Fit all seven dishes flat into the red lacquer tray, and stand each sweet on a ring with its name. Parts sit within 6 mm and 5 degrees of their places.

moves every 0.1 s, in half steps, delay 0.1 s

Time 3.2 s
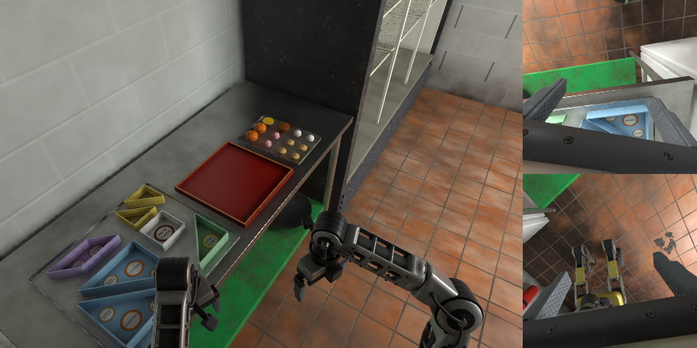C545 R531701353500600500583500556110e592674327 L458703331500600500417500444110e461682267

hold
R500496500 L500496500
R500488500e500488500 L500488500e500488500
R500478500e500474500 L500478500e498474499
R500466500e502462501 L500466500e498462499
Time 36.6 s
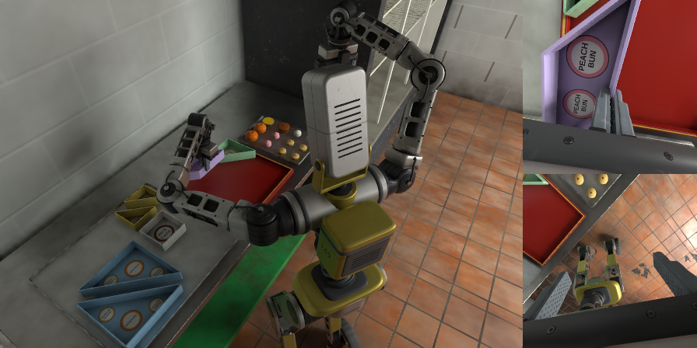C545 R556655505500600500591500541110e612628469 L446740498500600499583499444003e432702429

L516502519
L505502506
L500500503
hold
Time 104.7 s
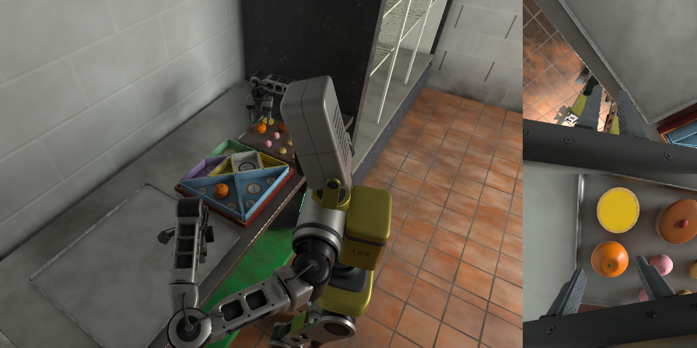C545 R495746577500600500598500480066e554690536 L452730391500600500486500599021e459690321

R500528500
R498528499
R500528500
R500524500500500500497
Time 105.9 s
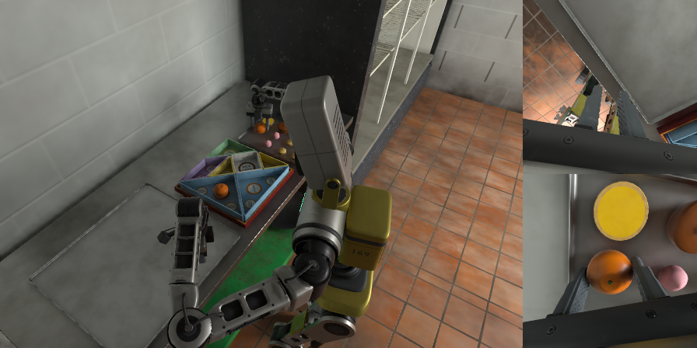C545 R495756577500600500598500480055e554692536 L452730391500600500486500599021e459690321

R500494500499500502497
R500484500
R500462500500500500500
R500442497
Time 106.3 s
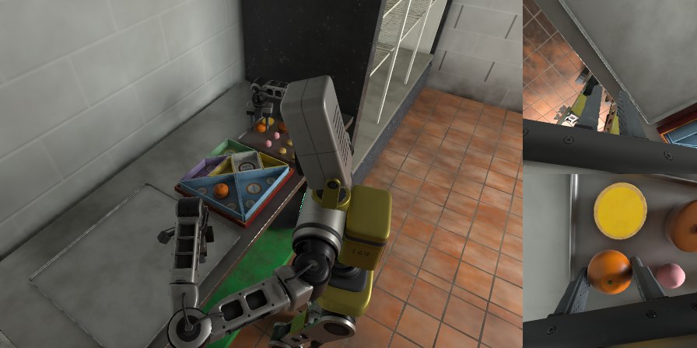C545 R495752577500600500598500480053e554692536 L452730391500600500486500599021e459690321

R498430486
R496432470e517478497
R496452443
R495474418
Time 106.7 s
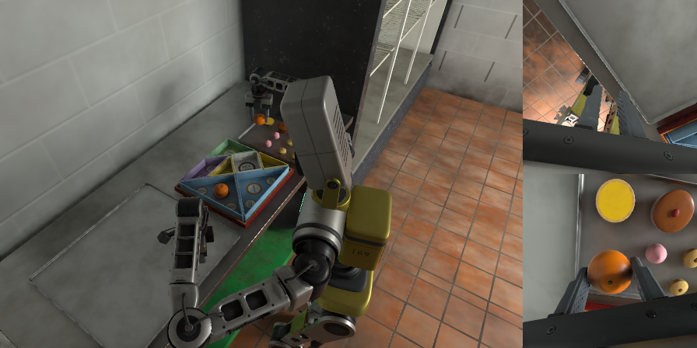C545 R495739570500600500598500480053e558688536 L452730391500600500486500599021e459690321

R493490399
R493496389
R492500387
R492502384
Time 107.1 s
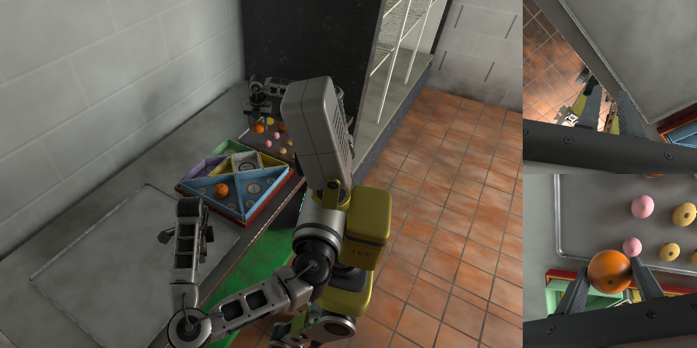C545 R493738551500600501598500480053e563689536 L452730391500600500486500599021e459690321

R492502384
R492500384
R492500384
R490500383e473482500
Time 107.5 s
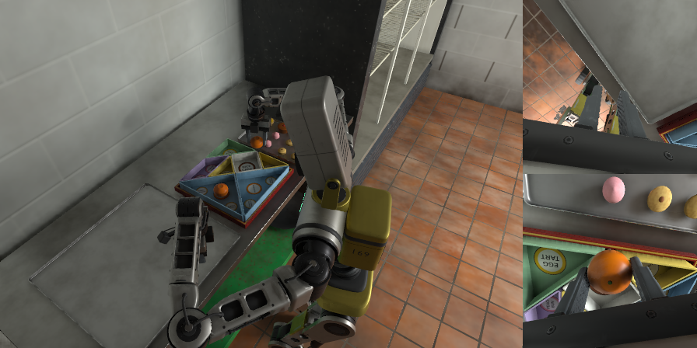C545 R492738527500600501598500480053e564690536 L452730391500600500486500599021e459690321

R491502381
R492500384
R492502387
R491502393
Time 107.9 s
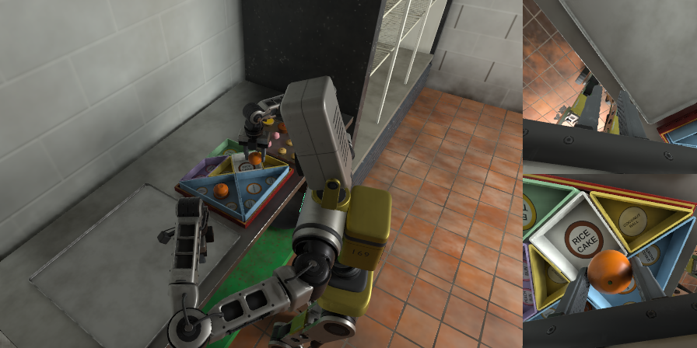C545 R490738503500600501598500480053e556686535 L452730391500600500486500599021e459690321

R495506410
R496514433e455482490
R497524463
R499532484
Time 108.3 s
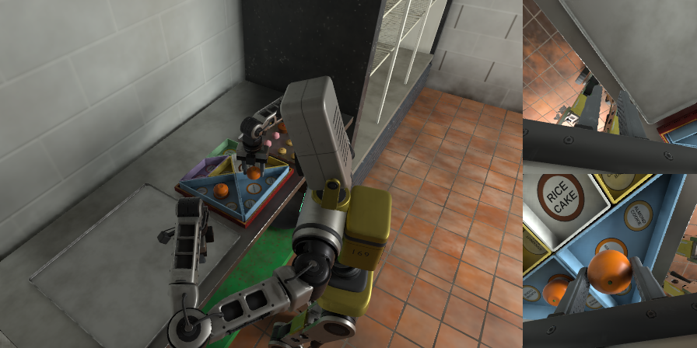C545 R489740486500600501598500480053e544682533 L452730391500600500486500599021e459690321

R501536496
R500538500
R500536500
R500534500
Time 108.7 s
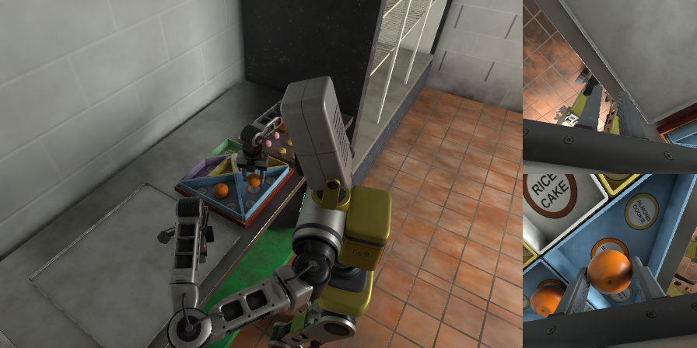C545 R489748485500600500598500480053e541684533 L452730391500600500486500599021e459690321

R500526500
R500520500
R500512500
R500508500
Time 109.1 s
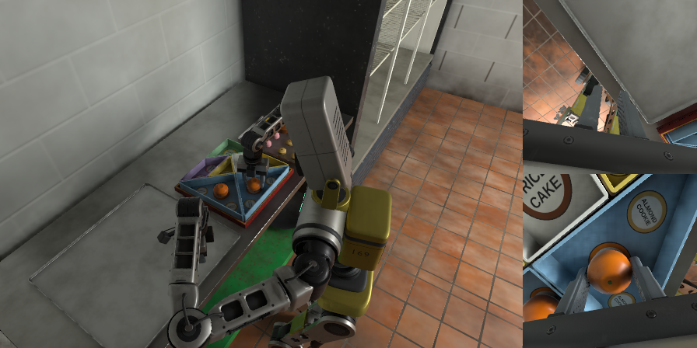C545 R489753485500600500598500480053e541686533 L452730391500600500486500599021e459690321

hold
hold
hold
R500500500500500500508
hold
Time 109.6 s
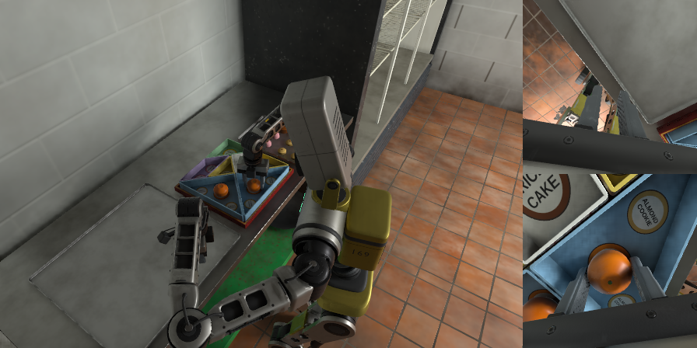C545 R489754485500600500598500480058e540686533 L452730391500600500486500599021e459690321

hold
hold
R500496500
R500492500
R500478500
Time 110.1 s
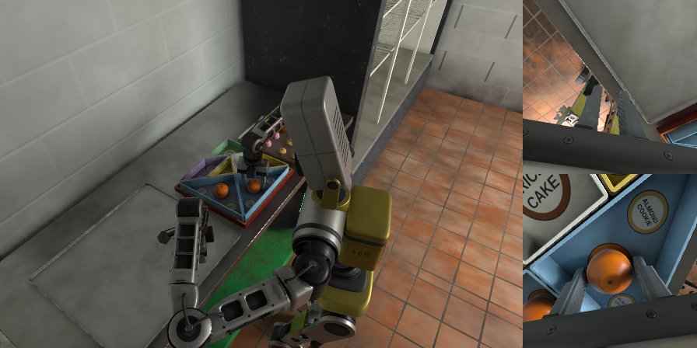C545 R489754485500600500598500480061e541686533 L452730391500600500486500599021e459690321

R500460500
R501448506
R505446513
R512458531500502500505
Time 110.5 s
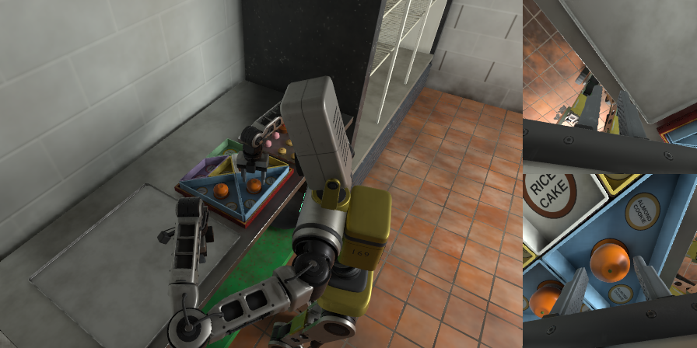C545 R489745485500600500598500480061e543684534 L452730391500600500486500599021e459690321

R519476556
R528490579500502500500
R533498595500504500500
R536500604500504500500
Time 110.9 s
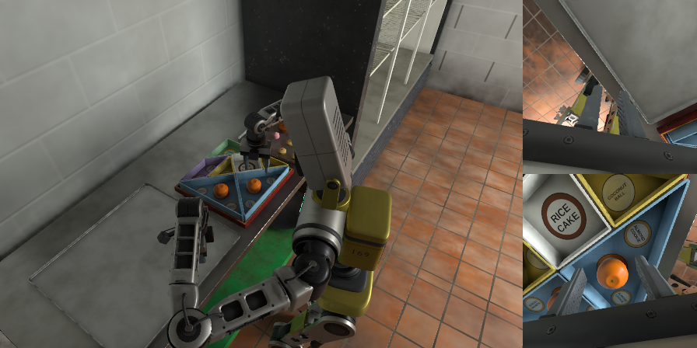C545 R494740498500600500598500478066e558688536 L452730391500600500486500599021e459690321

R538502605501504498500
R538502605501504498500
R536500604501504498500
R538500605500504500500
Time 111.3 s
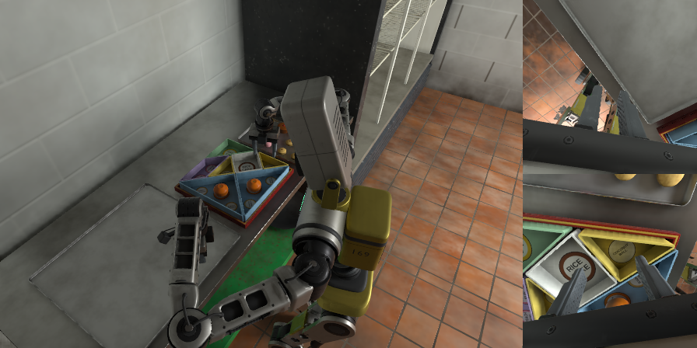C545 R501740518500600499597500476066e571693535 L452730391500600500486500599021e459690321

R538500605502504501500
R537500607503506500500
R535500606
R536504604501504498500
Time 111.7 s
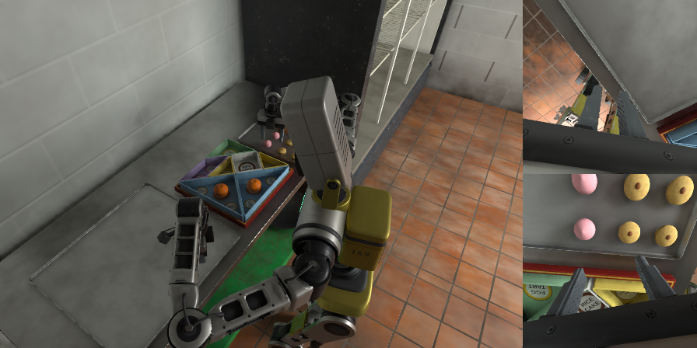C545 R509740541500600500596500472066e580696533 L452730391500600500486500599021e459690321

R536510604500504500500e504510498 Le498500499
R536518604502504501500
R535524603503504500500
R529528590
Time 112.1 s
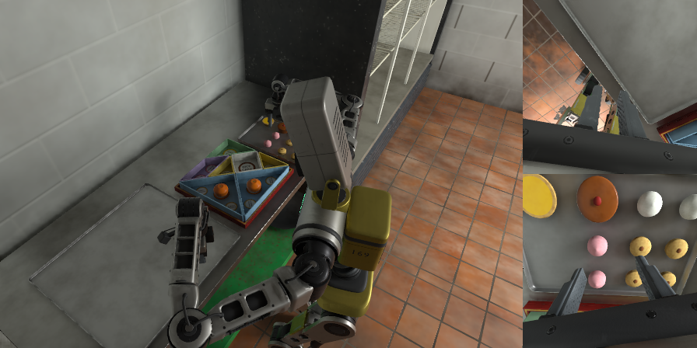C545 R517742563500600499595500470066e581698532 L452730391500600500486500599021e459690321

R521528571503502500500
R514526546502502501500
R505522523
R500516507
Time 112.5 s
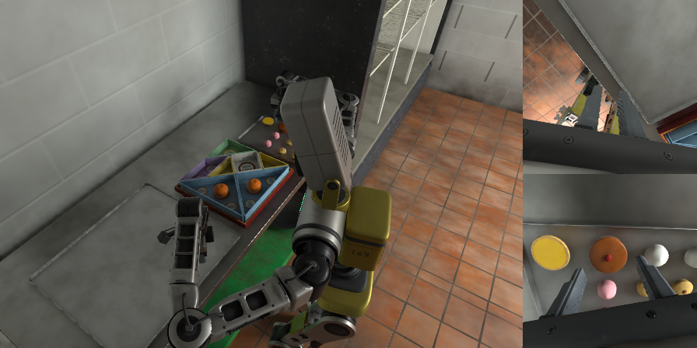C545 R522748579500600499595500468066e578696533 L452730391500600500486500599021e459690321

hold
R500504500
hold
R500502500
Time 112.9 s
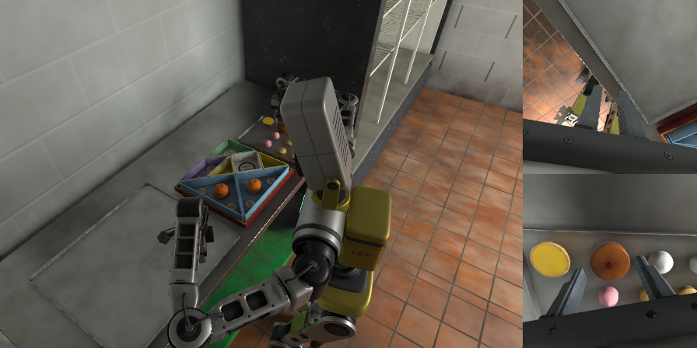C545 R522750579500600500595500468066e578696533 L452730391500600500486500599021e459690321

hold
hold
R500508500
R500516500
R500522500
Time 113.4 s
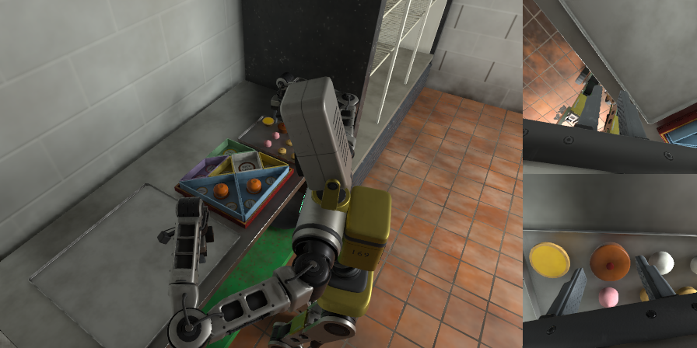C545 R522751579500600500595500468066e578697533 L452730391500600500486500599021e459690321

R500522500500500500497
R498516499
R498512499500500500497
hold
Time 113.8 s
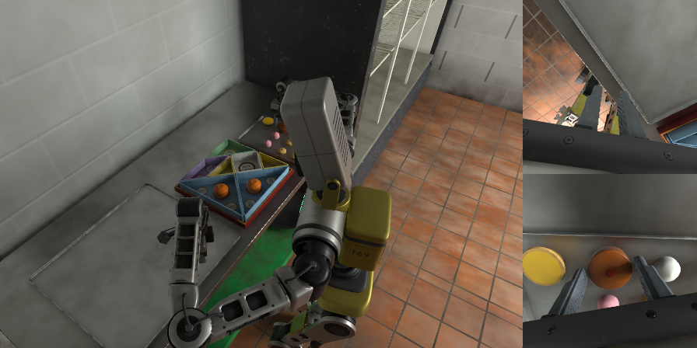C545 R522755579500600500595500468063e578697533 L452730391500600500486500599021e459690321

R500502500500500500497
hold
R500500500500500500497
hold
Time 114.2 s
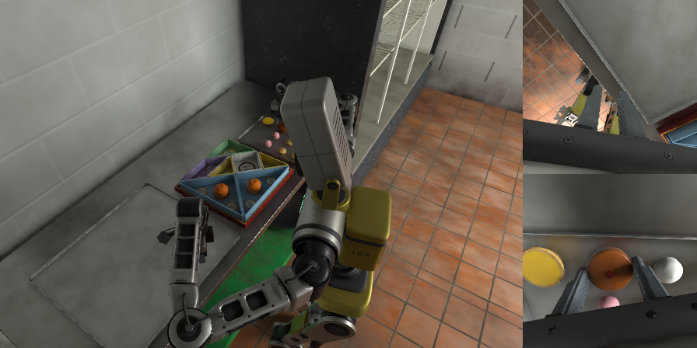C545 R522756579500600500595500468057e578697533 L452730391500600500486500599021e459690321

hold
R500494500
R500484500500500500497
R500464500500500500496
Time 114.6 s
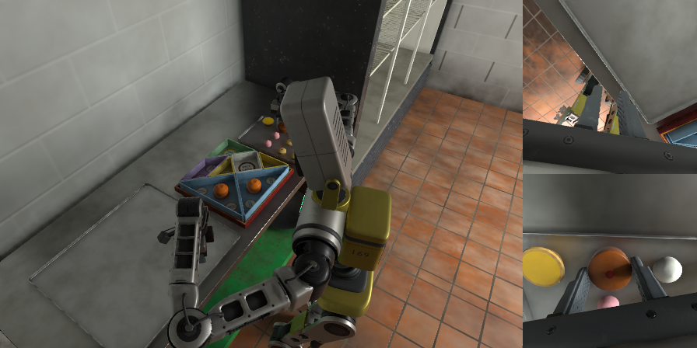C545 R522755579500600500595500468054e578697533 L452730391500600500486500599021e459690321

R498444499
R494432491
R486432478
R471450455500500500497
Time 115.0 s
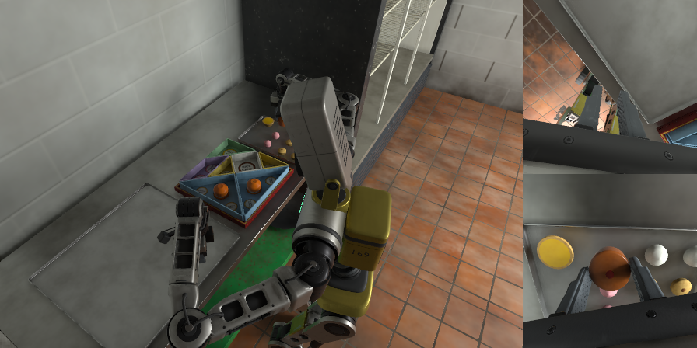C545 R521741577500600500595500468051e578696533 L452730391500600500486500599021e459690321

R459472434500500500496
R449488417500500500509
R442496409500500500497
R438500404
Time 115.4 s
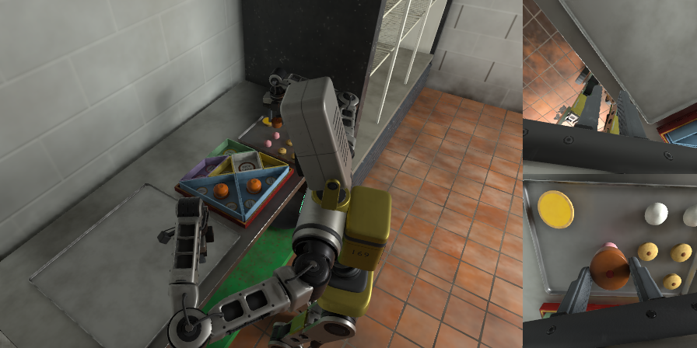C545 R512738563500600501595500468050e577696533 L452730391500600500486500599021e459690321

R438502404
R441500404e464482506
R441500404e458474507 Le503496500
R439500403e448472505
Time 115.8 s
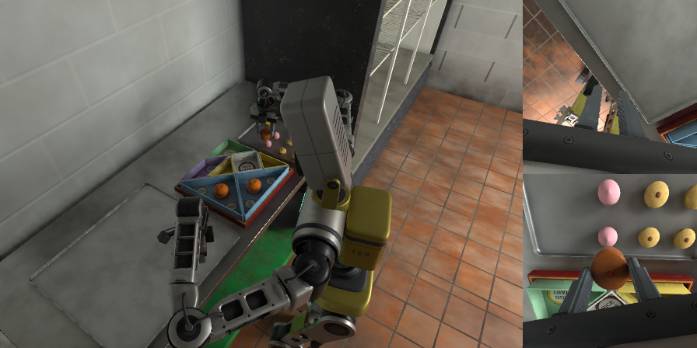C545 R498738540500600501595500468047e569692535 L452730391500600500486500599021e459689321

R440500405
R442498409
R447500416
R458508431
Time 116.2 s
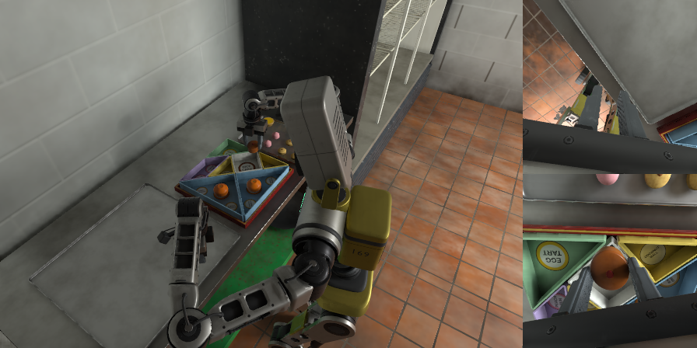C545 R487738523500600501595500468047e559688536 L452730391500600500486500599021e459690321

R469516451
R484524474
R494532491
R498536499
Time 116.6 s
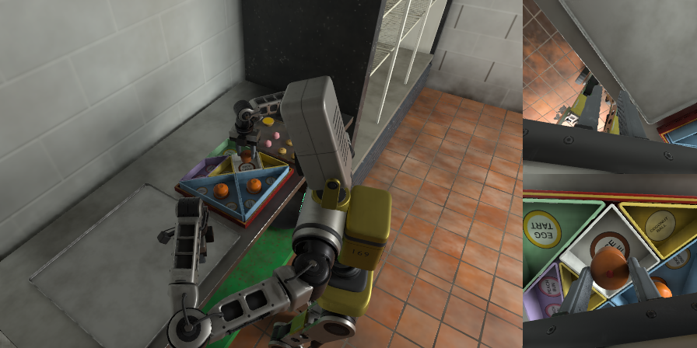C545 R481743514500600501595500468047e550686535 L452730391500600500486500599021e459690321

R498538499
R500536500e496502499
R502532501
R500524500
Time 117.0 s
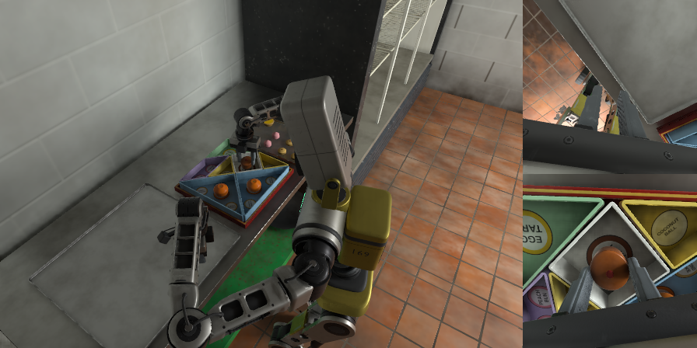C545 R481750514500600500595500468047e550687535 L452730391500600500486500599021e459690321

R500520500
R500512500
R500508500
hold
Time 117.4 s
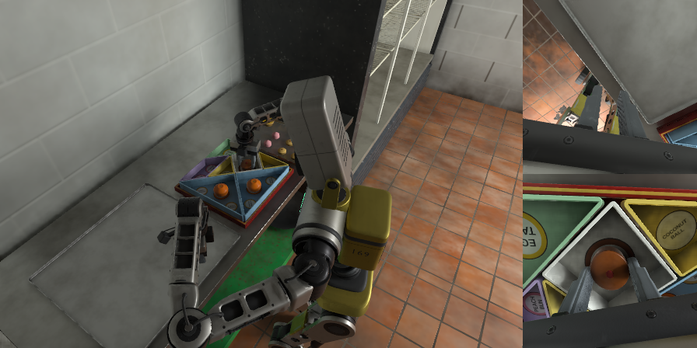C545 R481753514500600500595500468047e549688535 L452730391500600500486500599021e459690321

hold
R500500500500500500515
hold
hold
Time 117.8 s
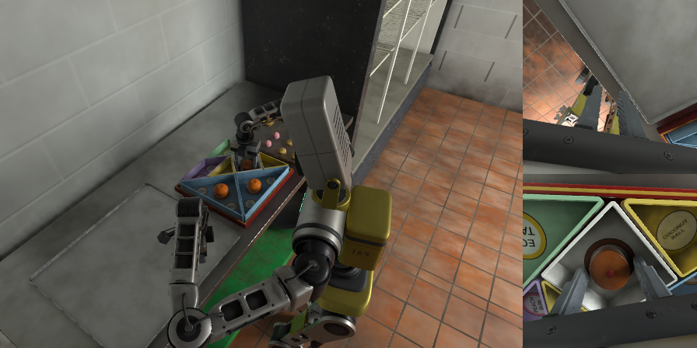C545 R481754514500600500595500468062e549688535 L452730391500600500486500599021e459690321

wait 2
R500496500
R500488500
R500472500
R502456501
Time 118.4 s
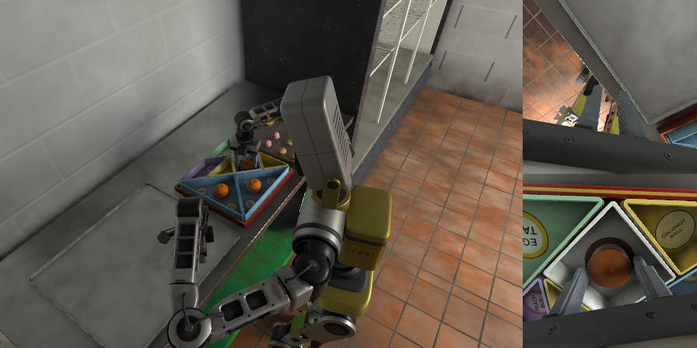C545 R481751514500600500595500468062e550688535 L452730391500600500486500599021e459690321

R503448507
R504448515498502499503
R510462534
R518480557500502500500
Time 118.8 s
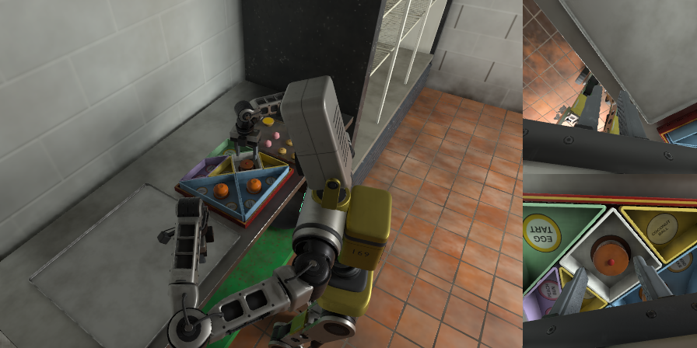C545 R482741516500600500594500467062e551686535 L452730391500600500486500599021e459690321

R525494579500504500500
R527498593500506500500
R530500600
R531502601500504500500
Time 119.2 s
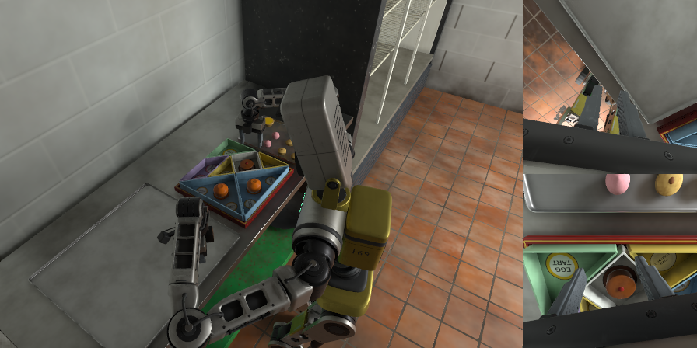C545 R488740536500600499593500464065e560689536 L452730391500600500486500599021e459690321

R531504601503506500500
R531506601503506500500
R531514601
R532522604500504500500e496498499
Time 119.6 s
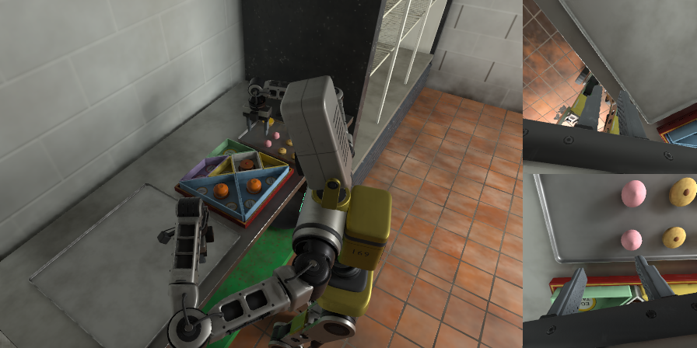C545 R494741555500600500592500461065e563691536 L452730391500600500486500599021e459690321

R530526602500506500500e487496501
R529526601502506501500e477494501
R529530597503504500500e470498501
R527526590503504500500
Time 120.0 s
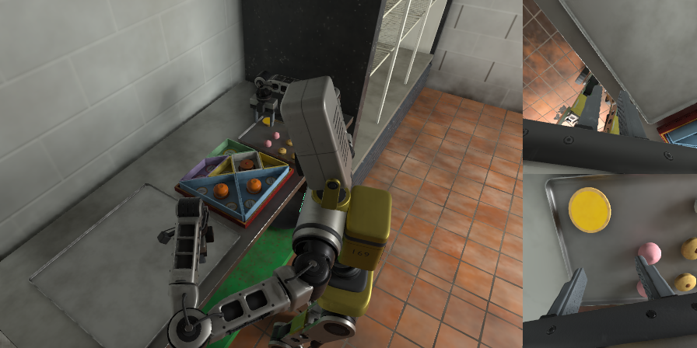C545 R501747579500600499590500457065e559690536 L452730391500600500486500599021e459690321

R521522571
R513518551
R506512529
R501506513
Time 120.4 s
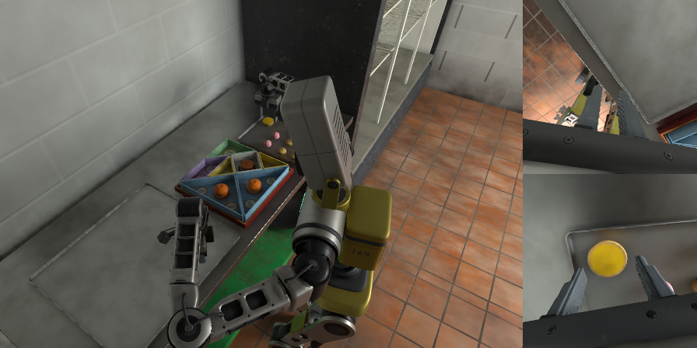C545 R505751590500600500590500456065e552691536 L452730391500600500486500599021e459690321

R498502503500502500500
hold
hold
R500506500
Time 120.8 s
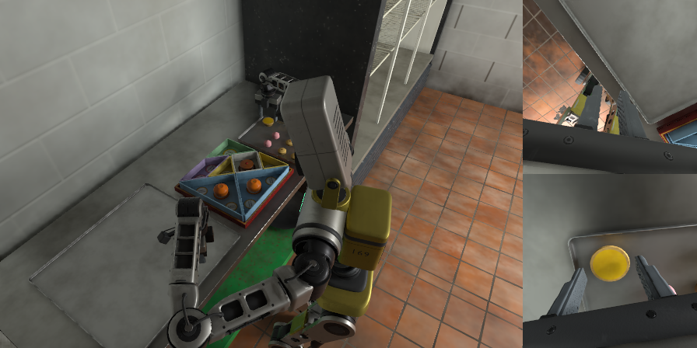C545 R505751591500600499590500456065e550691536 L452730391500600500486500599021e459690321

R500514500
R500518500
R500516500500500500497
R500514500500500500496
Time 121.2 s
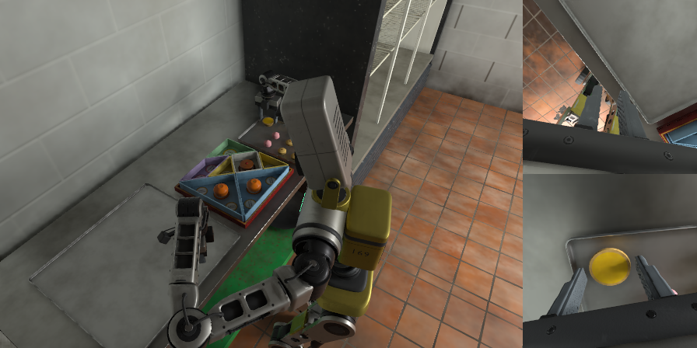C545 R505754591500600500590500456065e550692535 L452730391500600500486500599021e459690321

R500510500
hold
hold
R501500498500500500497
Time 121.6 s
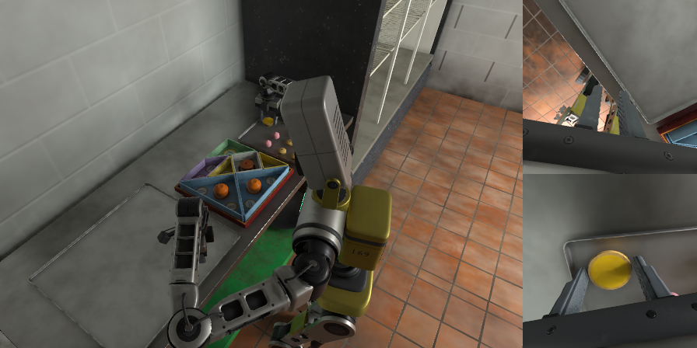C545 R505756591500600500590500456061e550693536 L452730391500600500486500599021e459690321

hold
R500500500500500500497
hold
R500500500500500500497
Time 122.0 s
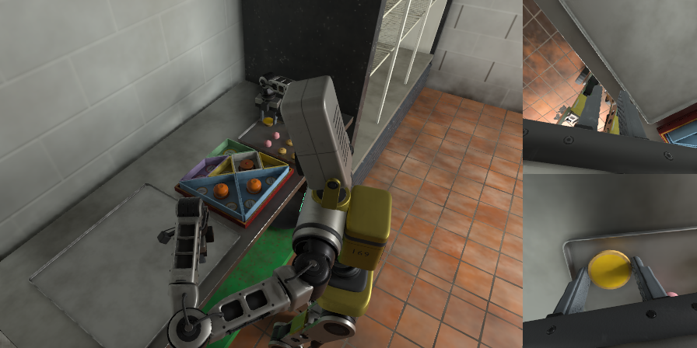C545 R505756591500600500590500456055e550693536 L452730391500600500486500599021e459690321

hold
hold
hold
R500494500500500500497
R500484500500500500496
